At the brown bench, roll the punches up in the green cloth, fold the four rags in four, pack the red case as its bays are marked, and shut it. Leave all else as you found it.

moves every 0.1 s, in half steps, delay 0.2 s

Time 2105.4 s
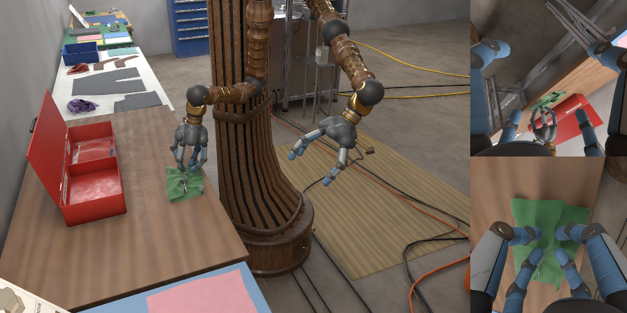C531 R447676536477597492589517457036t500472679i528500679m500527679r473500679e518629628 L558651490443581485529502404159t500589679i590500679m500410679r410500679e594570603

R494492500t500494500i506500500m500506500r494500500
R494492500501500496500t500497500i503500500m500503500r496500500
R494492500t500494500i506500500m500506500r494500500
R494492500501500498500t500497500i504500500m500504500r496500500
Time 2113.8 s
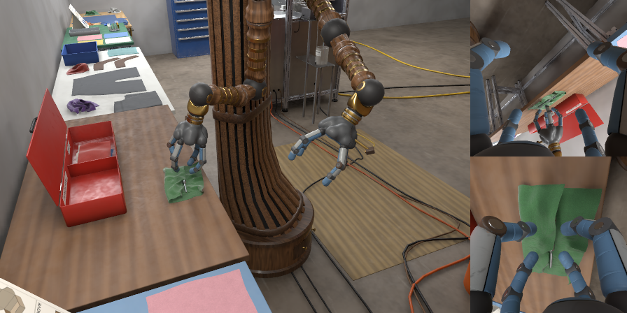C531 R445671529470595492583522449059t500460679i539500679m500539679r460500679e516631623 L558651490443581485529502404159t500589679i590500679m500410679r410500679e594570603

R489518500
R489522500
R489520500
R492516499
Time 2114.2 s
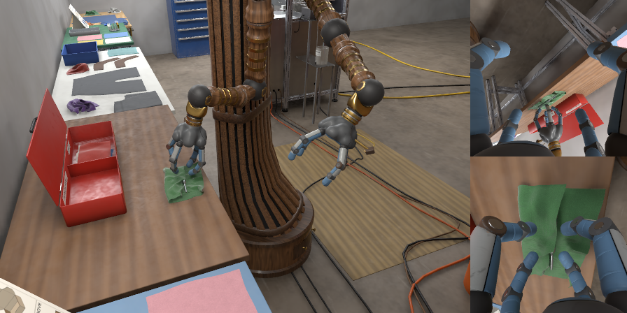C531 R444673529470595492584522449059t500460679i539500679m500539679r460500679e516631622 L558651490443581485529502404159t500589679i590500679m500410679r410500679e594570603

R496512500
R497510503
R495510502
R494506500
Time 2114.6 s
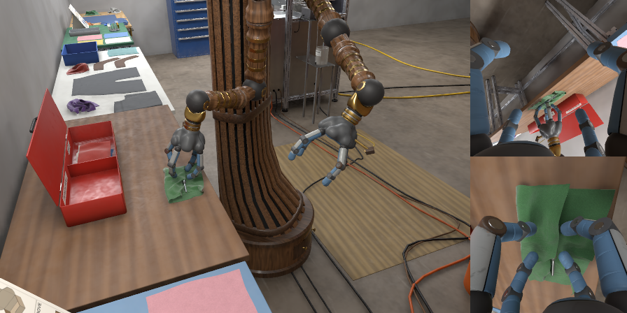C531 R443677528470595492583522449059t500460679i539500679m500539679r460500679e516631622 L558651490443581485529502404159t500589679i590500679m500410679r410500679e594570603

R492500499
R489498500
R489498500
R489498500
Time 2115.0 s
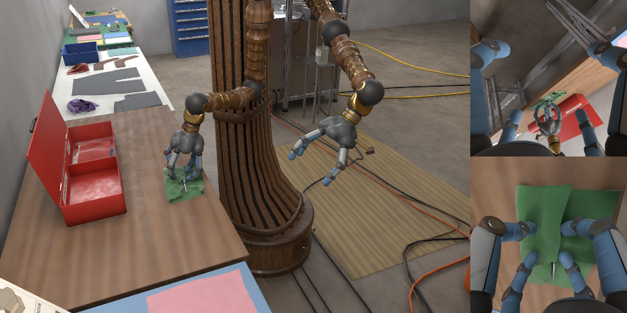C531 R441679528470595492583522449059t500460679i539500679m500539679r460500679e516631621 L558651490443581485529502404159t500589679i590500679m500410679r410500679e594570603

R489498500
R489498500
R490498498
R490500498
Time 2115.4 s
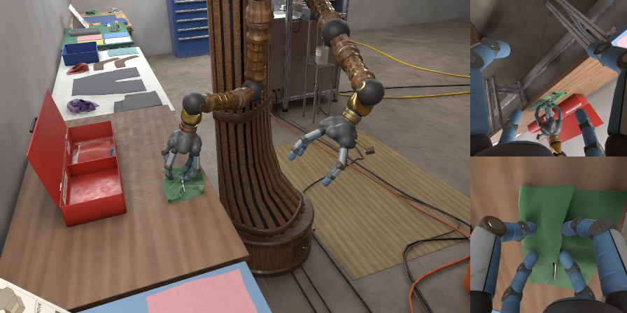C531 R439679528470595492584522450060t500460679i540500679m500540679r460500679e516631619 L558651490443581485529502404159t500589679i590500679m500410679r410500679e594570603

R489500500i500499500m499500500
R489498500
R489498500
R489500500
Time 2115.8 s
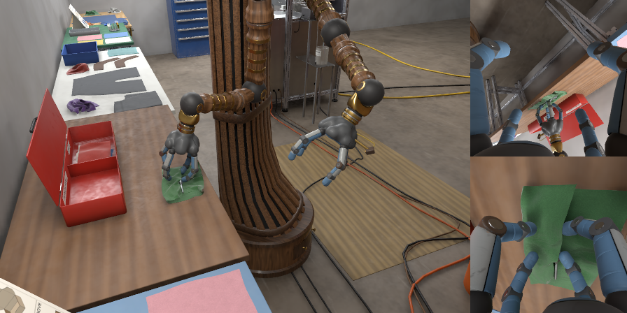C531 R438679527470595492584522450060t500460679i540501679m501540679r460500679e515632617 L558651490443581485529502404159t500589679i590500679m500410679r410500679e594570603

R489500500m498499499
hold
hold
Rm499499500
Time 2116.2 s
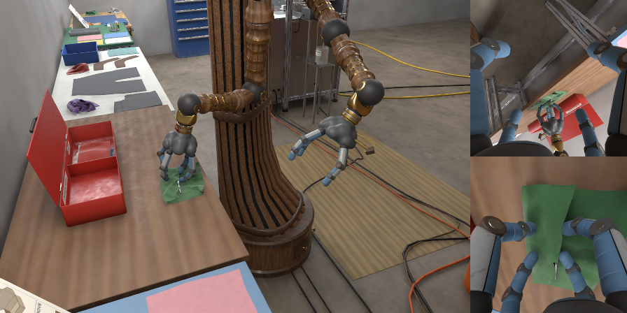C531 R435679527470595492584522449060t500460679i540500679m500540679r460500679e515632616 L558651490443581485529502404159t500589679i590500679m500410679r410500679e594570603

hold
R499496502
R505490504
R511484506t500497500i502500500m499502500r498500500
R511478506m500503500
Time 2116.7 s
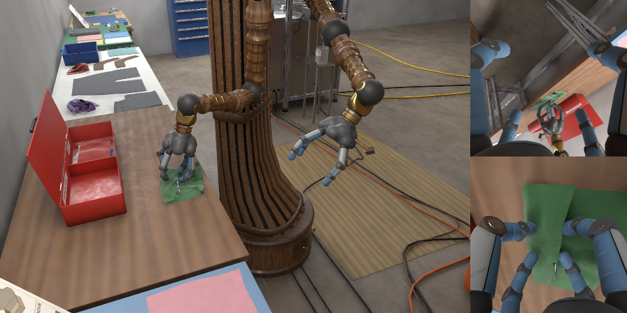C531 R435679526470595492584522450060t500460679i540500679m500540679r460500679e515632615 L558651490443581485529502404159t500589679i590500679m500410679r410500679e594571603

R509474505t500497500i503500500m501504500r497500500
R507472505t500497500i504500500m501504500r497500500
R505474504r497500500
R499482502501500496500t500496500i505500500m500504500r495500500
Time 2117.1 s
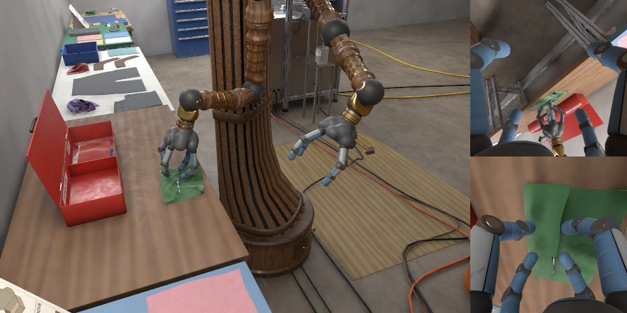C531 R437674527470595492583522449065t500457679i542500679m499542679r458500679e515632617 L558651490443581485529502404159t500589679i590500679m500410679r410500679e594571603

R495490502502500490500i503500500r497500500
R493494502502500488500t500495500i505500500m500505500r495500500
R493496502504500491500t500497500i503500500m500503500r497500500
R492496504504500491500t500495500i506500500m500506500r494500500
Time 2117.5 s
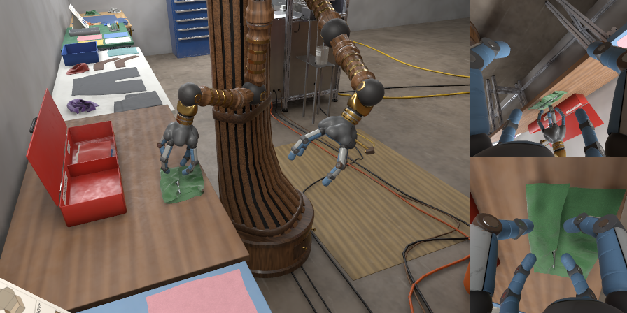C531 R438671527472596492584521450072t500454679i546500679m500546679r454500679e515632614 L558651490443581485529502404159t500589679i590500679m500410679r410500679e594570603

R492494504502500490500t500498500i503500500m500503500r497500500
R493494502502500488500t500494500i506500500m500506500r494500500
R493494502504500489500t500497500i502500500m500503500r497500500
R492494504504502491500t500494500i506500500m500506500r494500500
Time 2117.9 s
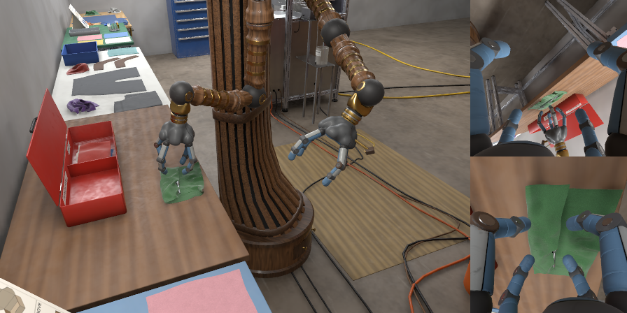C531 R436670527481598494586514450084t500448679i552500679m500552679r448500679e514633607 L558651490443581485529502404159t500589679i590500679m500410679r410500679e594571603

R493494502504500491500t500498500i503500500m500503500r497500500
R493494502504500491500t500494500i507500500m500507500r494500500
R495494502502500490500m500505500r495500500
R497496503500500494500
